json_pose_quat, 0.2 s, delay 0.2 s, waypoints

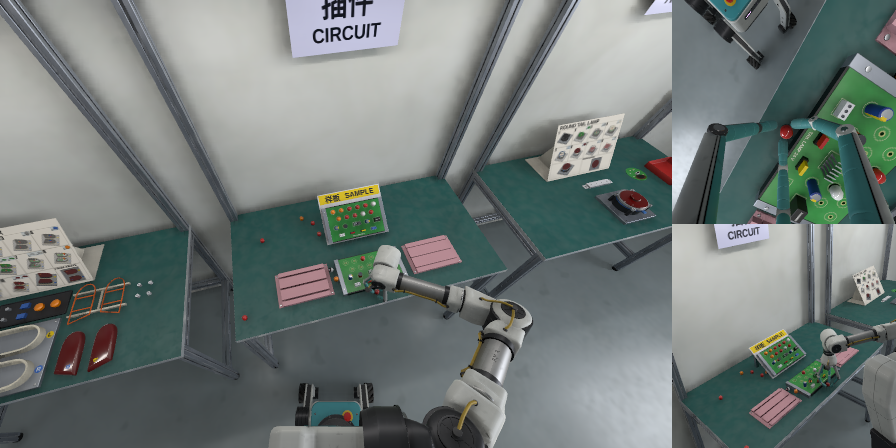R 514 -175 780, 0 -1 -100, 97 26 0, 25, tips 0 -18 198, 17 9 199, -17 8 199. Base. Camera 76 -8 1881, 58 1 -81, 0 -100 0
{"arm": {"position": [0.514, -0.175, 0.780], "rotation": [0.001, 0.609, 0.793, -0.002], "gripper": 0.025, "thumb": [0.000, -0.018, 0.198], "index": [0.017, 0.009, 0.199], "middle": [-0.017, 0.008, 0.199]}, "base": [0.000, 0.000, 0.000]}

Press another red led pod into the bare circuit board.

{"arm": {"position": [0.517, -0.174, 0.781], "rotation": [-0.001, 0.609, 0.793, 0.001], "gripper": 0.028, "thumb": [0.000, -0.021, 0.200], "middle": [-0.018, 0.010, 0.199]}}
